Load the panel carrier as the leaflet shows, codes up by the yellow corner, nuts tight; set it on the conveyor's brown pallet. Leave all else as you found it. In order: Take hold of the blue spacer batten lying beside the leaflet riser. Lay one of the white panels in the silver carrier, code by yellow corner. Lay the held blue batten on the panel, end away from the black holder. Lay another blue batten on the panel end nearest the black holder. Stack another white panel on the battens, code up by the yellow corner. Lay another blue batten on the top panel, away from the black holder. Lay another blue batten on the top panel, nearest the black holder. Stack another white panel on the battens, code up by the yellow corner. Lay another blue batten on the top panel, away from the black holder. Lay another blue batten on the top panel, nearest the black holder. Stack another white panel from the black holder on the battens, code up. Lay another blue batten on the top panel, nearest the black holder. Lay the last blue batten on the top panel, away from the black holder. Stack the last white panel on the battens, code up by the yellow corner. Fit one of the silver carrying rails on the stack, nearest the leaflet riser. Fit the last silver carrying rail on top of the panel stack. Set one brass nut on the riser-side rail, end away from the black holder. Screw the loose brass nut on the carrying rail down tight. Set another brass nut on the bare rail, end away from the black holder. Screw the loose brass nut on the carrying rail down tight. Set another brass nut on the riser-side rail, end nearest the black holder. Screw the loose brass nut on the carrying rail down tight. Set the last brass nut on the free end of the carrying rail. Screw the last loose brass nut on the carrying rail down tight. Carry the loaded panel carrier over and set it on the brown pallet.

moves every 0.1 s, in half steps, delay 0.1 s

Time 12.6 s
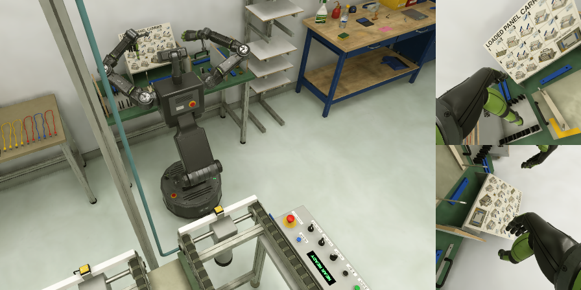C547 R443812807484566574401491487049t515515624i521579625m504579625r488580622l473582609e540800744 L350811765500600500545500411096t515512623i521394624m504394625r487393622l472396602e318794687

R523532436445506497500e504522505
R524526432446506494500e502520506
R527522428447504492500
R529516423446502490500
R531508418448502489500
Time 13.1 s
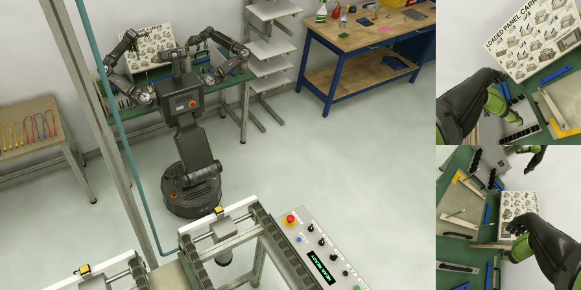C547 R451822788492594533400493496049t515515624i521579625m504579625r488580622l473582609e541805745 L350811765500600499545499411096t515512623i521394624m504394625r487393622l472396602e318794687

R529504423452500489500
R525502435461500490500
R514500462475500493500
R503498486
hold
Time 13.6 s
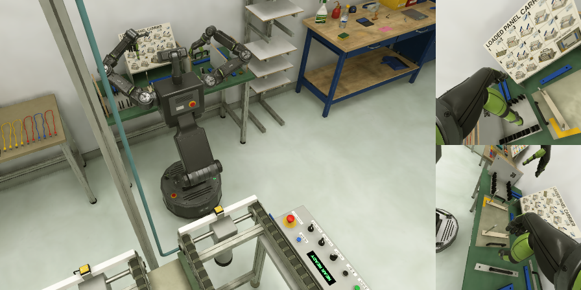C547 R458823771500600500400500497049t515515624i521579625m504579625r488580622l473582609e542807744 L350811765500600500545500411096t515512623i521394624m504394625r487393622l472396602e318794687

hold
hold
hold
R500496496
R498496494
R498496494
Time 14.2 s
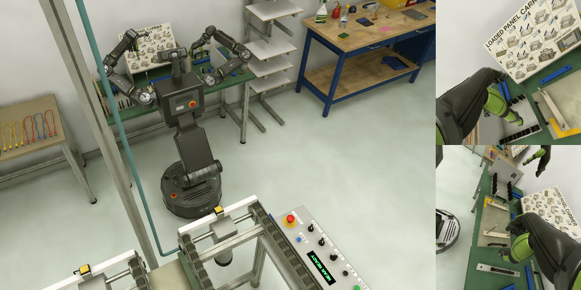C547 R458823771500600500400500497049t515515624i521579625m504579625r488580622l473582609e542807744 L350811765500600500545500411096t515512623i521394624m504394625r487393622l472396602e318794687

hold
hold
R474512506501512502500 L492504469500516500500t500490501i500510501m500511500r500511500l500508504
R446528516500522504500 L486512441500534500500t500489501i500512501m500512500r500512500l500509505
R424538520500530506500 L478516420502546499500t500486501i500513501m500512500r500512500
R414544522502534506500 L473518409502552499500t500488500i500511500m500512500r500512500l501507503
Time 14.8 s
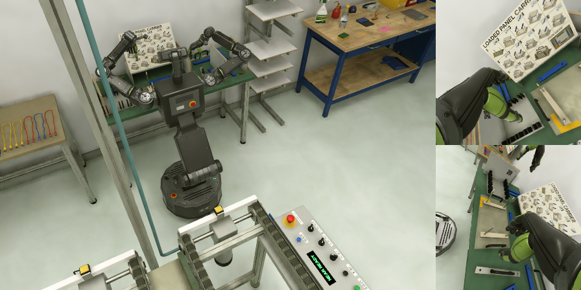C547 R450827773498600500400498508049t515515624i521579625m504579625r488580622l473582609e539804747 L349813757500600500529500404082t515502624i521405625m504404625r488404622l472403606e311800677

R411548526503538507500 L476518404500554500500t500488500i500511500m500512500r500512500l501509503
R412548528503538507500 L477518403498556501500t500489500i500510500m500512500r500512500l500510502
R412548528504538509500 L477518403500558500500t500494500i500501500m500501500r500505500l500507501
R409550527504538509500 L478520405499558498500t501480497i500509499m500504499r500503500l500505500
R409550527503538507500e416468548 L478520405497558499500t500497500i500503500m500502500
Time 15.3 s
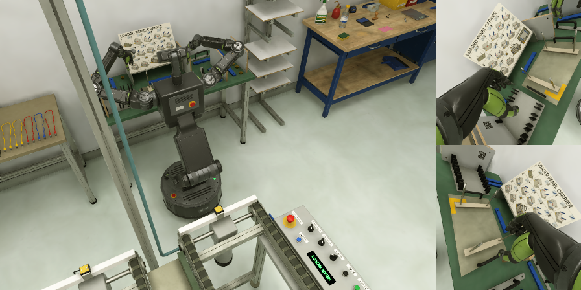C547 R426840781493600504410492542049t515515624i521579625m504579625r488580622l473582609e524793756 L342818732499600501478501402054t515487624i521418626m504417625r488419622l472416609e303812652

R409550527503538507500e404478550 L479518407500556500500t501484497i500512498m500509499
R410550528505538507500 L481516417500548500500t499508501i500498500m500501500r500501500
R409548527508538508500 L485512433499540498500
R412548528508538508500 L493504462497524499500
R410550528505538507500 L499500487
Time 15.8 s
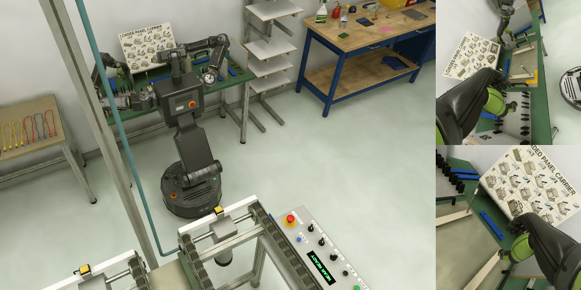C547 R402854790490599511431486570049t515515624i521579625m504579625r488580622l473582609e495790769 L336823711500600501439501421046t515483624i521422625m504421625r488420622l473418609e303818635

R415550529505538507500e371520523
R419550525507534506500
R440548518506526504500
R461544512505518502500
R483526505
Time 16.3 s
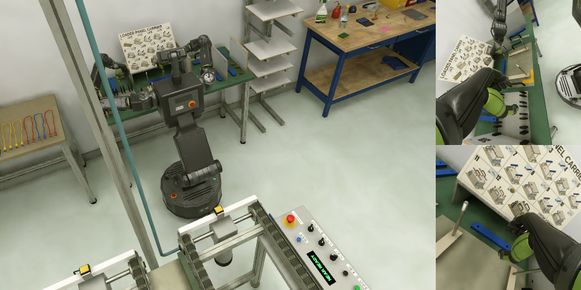C547 R381868797491598518454480587049t515515624i521579625m504579625r488580622l473582609e468798773 L336823711500600500438500422049t515485624i521421625m504421625r488420622l473418609e303818635

hold
R504498498501502502500
hold
R502498499
hold
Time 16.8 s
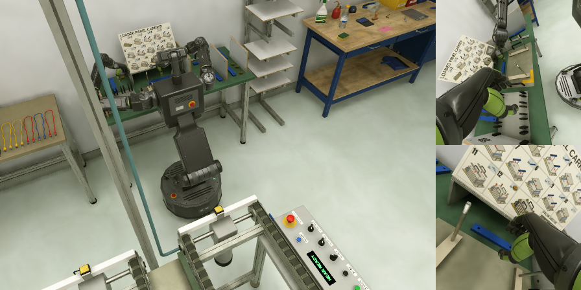C547 R380870797491598519457479588049t515515624i521579625m504579625r488580622l473582609e466799773 L336823711500600500438500422049t515485624i521421625m504421625r488420622l473418609e303818635

hold
R504498500 L504496498
R505498502 L506496498
hold
hold
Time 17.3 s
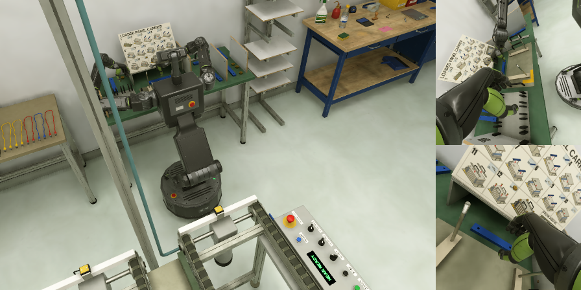C547 R380870797491598519457479588049t515515624i521579625m504579625r488580622l473582609e467799773 L336823710500600500438500422049t515485624i521421625m504421625r488420622l473418609e303818635

R504498498
hold
R503508503t500503500i500499500m500499500r500496500l500496500
R503528512t501516498i500492499m500496499e491516504
R501546517t500505500i500498500m500499500e487524505
R499548520500500500500t501517497i500491499m500494499
R497546519t499494501i500501501m500499501
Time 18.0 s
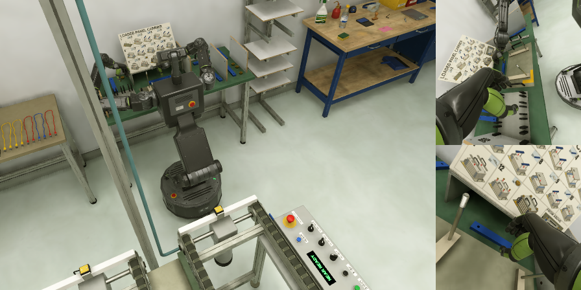C547 R380877800491598519457479588037t516524624i521575625m504577625r488576622l473578609e465804774 L336823710500600500438500422049t515485624i521421625m504421625r488420622l473418609e303818635

R495540519
R493536520
R492532523
R491528521
R493524520
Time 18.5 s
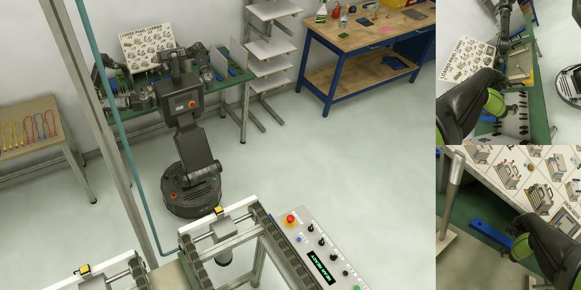C547 R377888806491598519457479588041t515519624i521575626m504576626r488576622l473578609e461812775 L336823710500600500438500422049t515485624i521421625m504421625r488420622l473418609e303818635

R494522518e481512497
R493520516e481512497
R495516513
R499518509
R500518506
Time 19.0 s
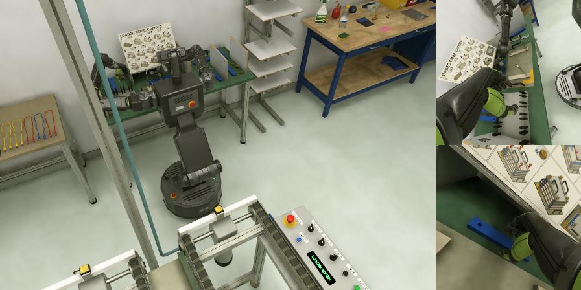C547 R375894811491598519457479588041t515519624i521575626m504576626r488576622l473578609e458816775 L336823710500600500438500422049t515485624i521421625m504421625r488420622l473418609e303818635

R502518504
R501514502
hold
hold
hold
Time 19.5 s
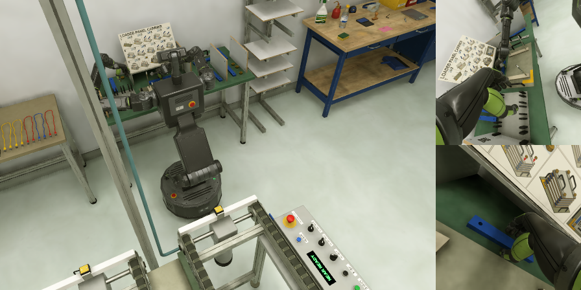C547 R375897811491598519457479588041t514519624i521575626m504576626r488576622l473578609e457818774 L337823710500600500438500422049t515485624i521421625m504421625r488420622l473418609e303818635

R503502501t501510501i500489500m500489500r500489500l500491500
R504494500t502505499i500496499m500498499r500493500l500493500
R503492501t503521495i500489497m500494498r500493500l500493500
Rt504535487i499481494m500490497r500496500l500495500
Rt505542481i499476492m500485496r500495500l500494500
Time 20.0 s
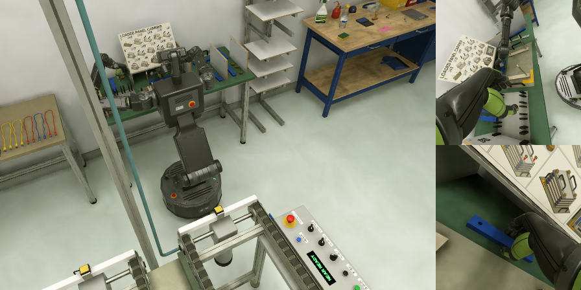C547 R374896812491598518457479588022t516531622i521566624m504569624r488567622l473570610e458817775 L336823711500600500438500422049t515485624i521421625m504421625r488420622l473418609e303818635

Rt504534484
Ri499473490m501483494r500497500l500497500
R504498498500500500500t504528486m501482493l500498500
Rt503524489i500476492m501483494
Rt502521491i502480493m501485494
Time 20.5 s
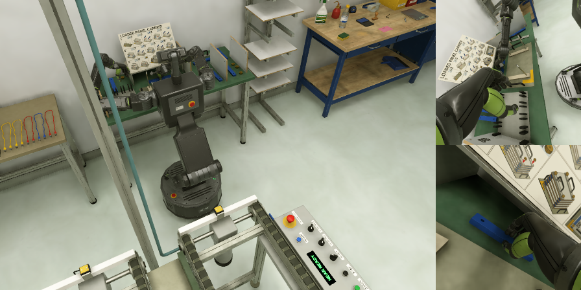C547 R375896811491598519457479588017t516536622i518568626m503570626r487563622l473564610e458817775 L336823710500600500438500422049t515485624i521421625m504421625r488420622l473418609e303818635

Rt501514495i502486496m501491497
R502500499t500505498i500495499m500497499
Rt500499500i499501500m499501500r500502500l500502500
Rt500498500i499504500m499504500r500504500l500504500
Rt500496500i499506500m500506500r500506500l500506500
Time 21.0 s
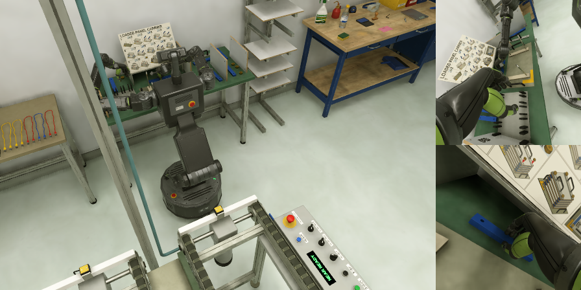C547 R375896811491598519457479588020t516534622i519568626m503570626r487563622l473565610e458817775 L336823710500600500438500422049t515485624i521421625m504421625r488420622l473418609e303818635

Rt499485501i500511499m500511499r500511500l500512500
Rt499484501i501510499m501506499r500511500l500512500
Rt499488502i502504500m501501500
R503494497t500495501i502499500m501497500
R507482491i501497500
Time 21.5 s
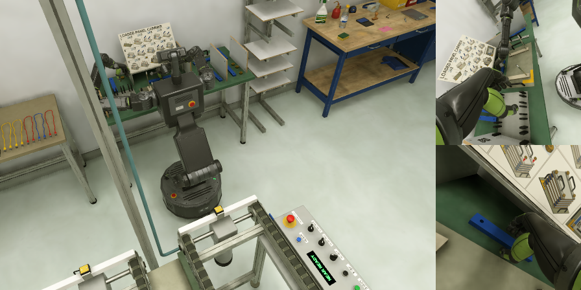C547 R375896812491598519457479588046t515518624i520579625m504578626r487576622l472579610e458817775 L336823711500600500438500422049t515485624i521421625m504421625r488420622l473418609e303818635

R510470483
R512466478
R514468477e513472499
R514468477e510470498
R513468475
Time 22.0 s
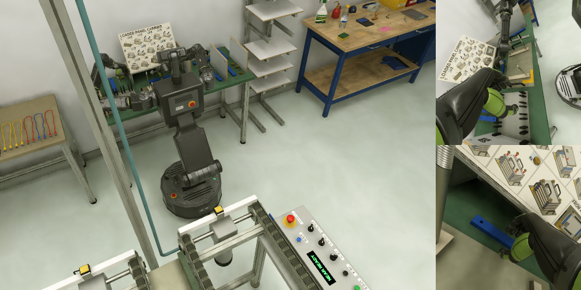C547 R377889807491598519457479588044t515517624i521577625m504577625r487577622l472579610e461811775 L336823710500600500438500422049t515485624i521421625m504421625r488420622l473418609e303818635

R512466478
R511464480
R510464483
R510464483
R509462485e508472494
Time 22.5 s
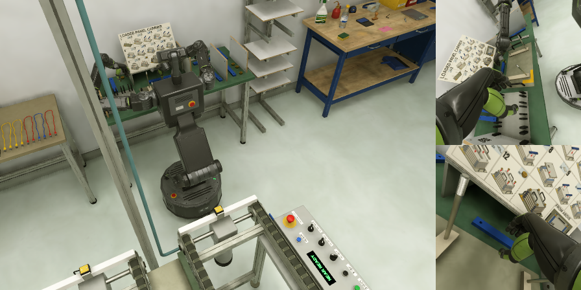C547 R380880801491598519457479588044t515517624i521577625m504577625r487577622l472579610e465805774 L336823710500600500438500422049t515485624i521421625m504421625r488420622l473418609e303818635

R507460491e508470492
R507460491
R507462491
R504476494
hold
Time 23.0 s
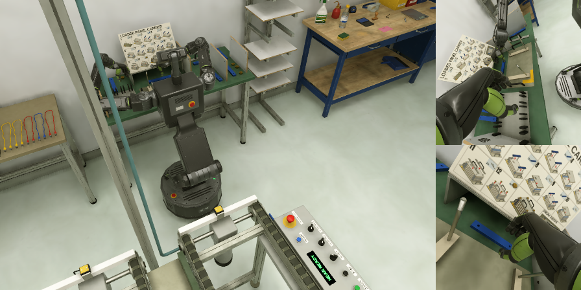C547 R381870799491598519457479588044t515517624i521577625m504577625r487577622l472579610e468798773 L336823710500600500438500422049t515485624i521421625m504421625r488420622l473418609e303818635

R502498499
hold
R502496499t500497500i500502500m500503500r500503500l500503500
R500494504500504500500
R495492509501508502500
hold
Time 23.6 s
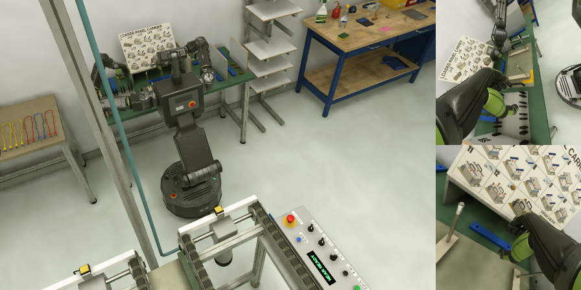C547 R380869800492598519460479589049t515515624i521579625m504579625r487580622l472582610e466798773 L337823710500600500438500422049t515485624i521421625m504421625r488420622l473418609e303818635

R500498500500502500500
hold
R504498500
hold
hold
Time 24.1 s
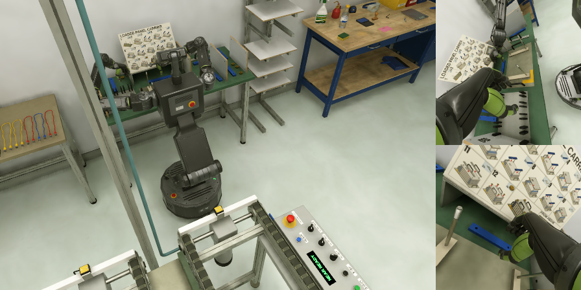C547 R380869800492598519461479589049t515515624i521579625m504580625r487580622l472582610e466798773 L336823710500600500438500422049t515485624i521421625m504421625r488420622l473418609e303818635

R500524506t500504500i500498500m500499500r500496500l500496500
R498548512t501516498i500492499m500496499e483526505
R495558515499502498500t500506500i500497500m500498500
R494550518t501517497i500491499m500494499
R493546520t499494501i500502501m500498501
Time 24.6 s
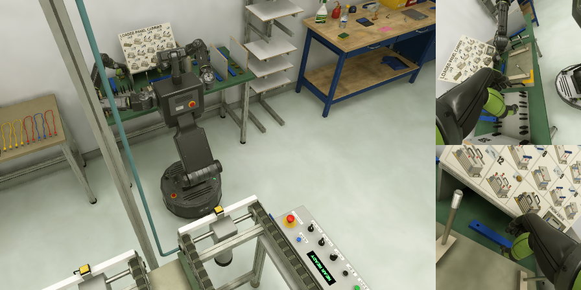C547 R379881803493598519461480590034t515526623i521573625m504576625r487576622l472578610e462805774 L336823711500600500438500422049t515485624i521421625m504421625r488420622l473418609e303818635

R492540523m500499500
R492534523
R491530521
R493526520
R493522520
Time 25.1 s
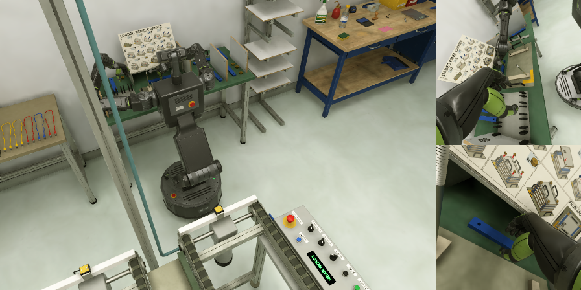C547 R376890809493598519461480590041t514519624i521575626m504575625r487576622l472578610e458814774 L336823710500600500438500422049t515485624i521421625m504421625r488420622l473418609e303818635

R496520517
R497518514
R498518512e498526501
R499518507m500501501e498526501
R502512504e498520501
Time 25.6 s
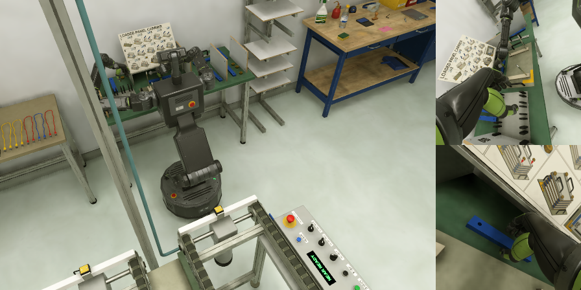C547 R374896813493598519461479590041t514519624i521575626m504575625r487576622l472578610e456820774 L336823711500600500438500422049t515485624i521421625m504421625r488420622l473418609e303818635

Re500508500
Rt501500500
Rm500499499
R504500498t501506500i500493500m500493499r500493500l500496500
R504496498t501504500i500497500m500498500l500493500
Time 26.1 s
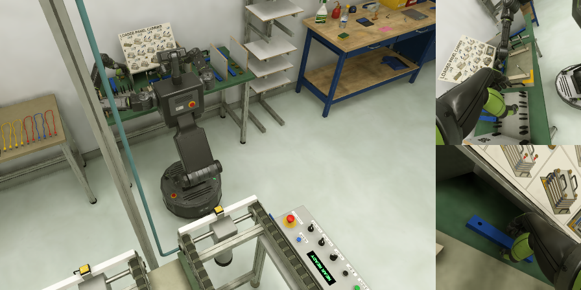C547 R374896813493598519461480590040t514519624i521574626m504574625r487574622l472577610e457821774 L336823710500600500438500422049t515485624i521421625m504421625r488420622l473418609e303818635

R502492499t502518496i500490498m500495499l500493500
Rt503533489i500483495m500491497r500495500l500494500
Rt505541481i499477492m500487496l500496500
Rt504532484
Rt504531485i499476491m500484495r500497500l500496500
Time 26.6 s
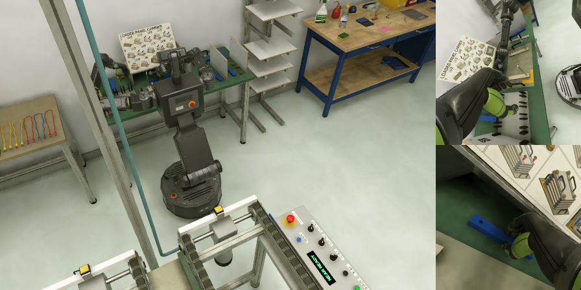C547 R374896813493598519461479590017t516538620i520569625m504571626r487566622l472568610e457820774 L336823710500600500438500422049t515485624i521421625m504421625r488420622l473418609e303818635

Rt504528487i500473490m501482494
Rt504527487
Rt503525488i501474491m501483494
Rt502522490i500477491m501484494
Rt501519493i500479493m501486495
R505498496496500500500t501517494i500480493
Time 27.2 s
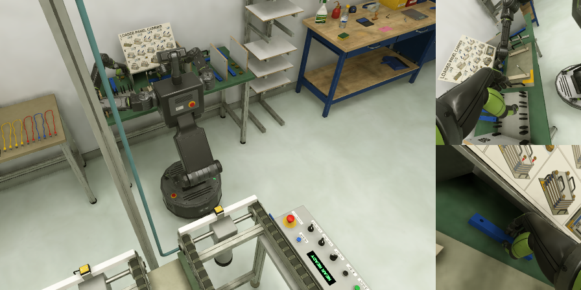C547 R374896813493598520461479590017t516537621i520568626m504571626r487564622l472565610e457820774 L336823710500600500438500422049t515485624i521421625m504421625r488420622l473418609e303818635

R506496493493500499500t501516494i500481494m500487495
R505498491492498497500i499484495m500489496
R505498491492498497500t501517493i499486495m500490496
R507498491493500499500t501516494
R507500491495500498500t501515495i500487496
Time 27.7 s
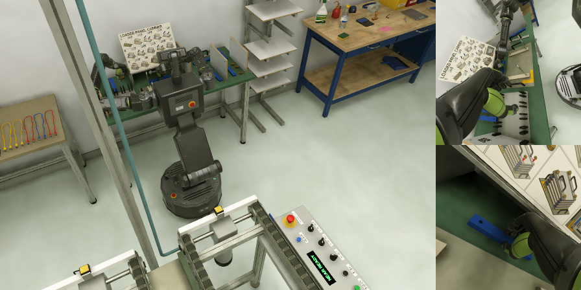C547 R375895811494599514460485591019t516534622i520567625m504570626r487564622l472565610e458819775 L336823710500600500438500422049t515485624i521421625m504421625r488420622l473418609e303818635

R505500491495500498500t501515495m500491497
R505500491492500497500
R508500492492500497500
R508500492495500498500t501518494i500484496m500488497r500497500l500497500
hold
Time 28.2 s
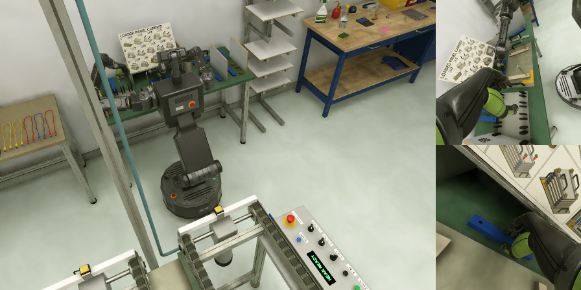C547 R376895809497600509460490591019t516534623i521567625m504569625r487564622l472565610e458818775 L336823710500600500438500422049t515485624i521421625m504421625r488420622l473418609e303818635

R503502497497500499500t502519493i500484495m500488496
Rt501517494i500486495m500489496
Rt501514496i500488496m500490497
Rt501510497i500492497m500493497
R502498499t500504499i500497499m500498499
